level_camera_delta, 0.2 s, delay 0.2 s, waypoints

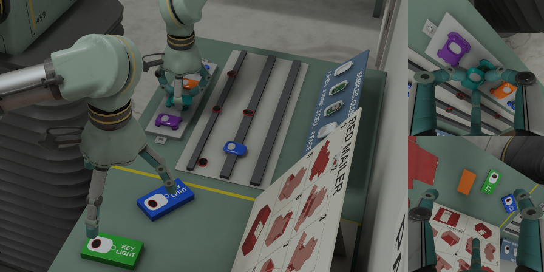R -119 726 687, 0 100 0, 36 0 93, 142, tips 0 -82 147, 71 41 147, -71 41 147. L -35 922 1168, 0 100 0, -81 0 58, 38, tips 0 26 133, 24 -14 133, -24 -14 133. Camera 946, 1 66 75, 100 -2 0

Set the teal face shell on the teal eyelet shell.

R500500500500500500500 L494517516500521501485t500497498i494502497m506501498
